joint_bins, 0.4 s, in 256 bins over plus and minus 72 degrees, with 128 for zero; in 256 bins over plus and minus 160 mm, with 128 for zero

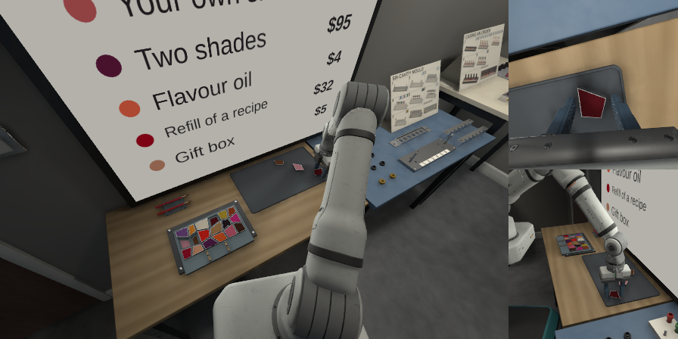R joints 27 55 86 0 39 -127, 605 -276 24, 0 0 -100, -99 -17 0, 51. Torso joints 484. Base. Camera 1 137 774, 66 -11 -74, -17 -99 0

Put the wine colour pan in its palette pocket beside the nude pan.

128 128 128 128 128 128 23 128 128 128 128
